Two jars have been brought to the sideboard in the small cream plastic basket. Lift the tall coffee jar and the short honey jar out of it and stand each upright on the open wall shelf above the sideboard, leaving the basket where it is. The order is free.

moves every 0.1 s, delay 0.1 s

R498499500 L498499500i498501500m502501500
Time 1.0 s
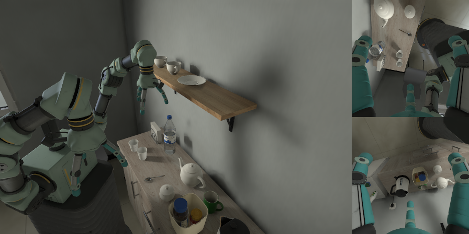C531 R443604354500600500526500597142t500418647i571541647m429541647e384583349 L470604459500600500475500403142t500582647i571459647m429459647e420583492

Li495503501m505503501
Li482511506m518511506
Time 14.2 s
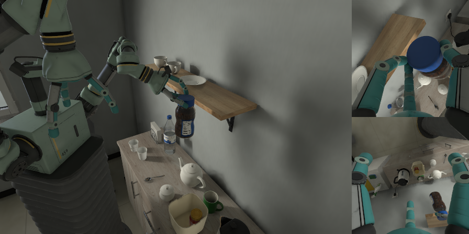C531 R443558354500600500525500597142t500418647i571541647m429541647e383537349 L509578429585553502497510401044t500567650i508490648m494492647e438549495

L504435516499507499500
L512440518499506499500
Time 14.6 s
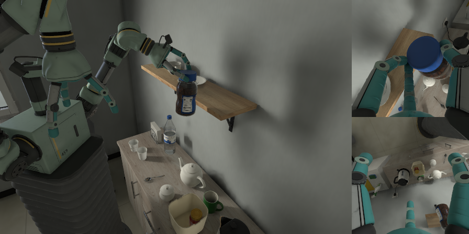C531 R443558354500600500525500597142t500418647i571541647m429541647e383537349 L512555435585553495488509401044t500567650i508490648m494492647e433546499

L543482519
L548496519
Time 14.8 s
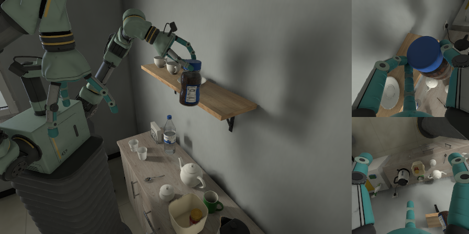C531 R443558354500600500525500597142t500418647i571541647m429541647e383537349 L517547438584553492485509401044t500567650i508490648m494492647e434546497

L548502518
L547504518
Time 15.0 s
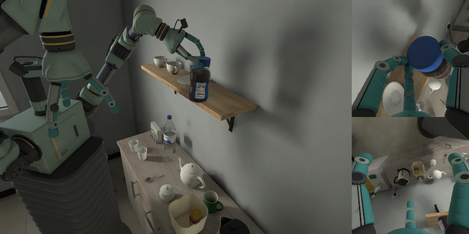C531 R443558354500600500525500597142t500418647i571541647m429541647e383537349 L527546442584554492484509402044t500567650i508490648m494492647e438548495

L544505517
L534508513
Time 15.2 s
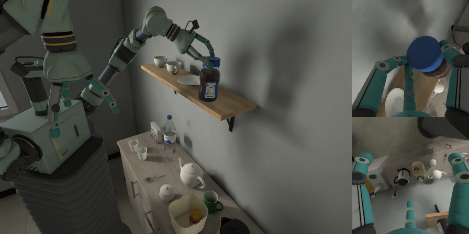C531 R443558354500600500525500597142t500418647i571541647m429541647e383537349 L536548445584554492485509402044t500567650i508490648m494492647e442552492

L522512508
L509514504
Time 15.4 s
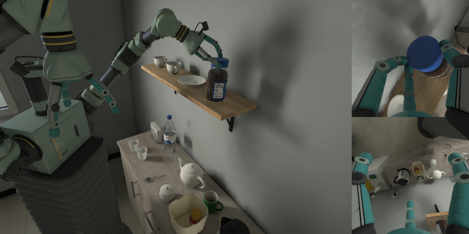C531 R443558354500600500525500597142t500418647i571541647m429541647e383537349 L545550448584553492485509402044t500567650i508490648m494492647e447556489

L501513502499500499500
L497508501
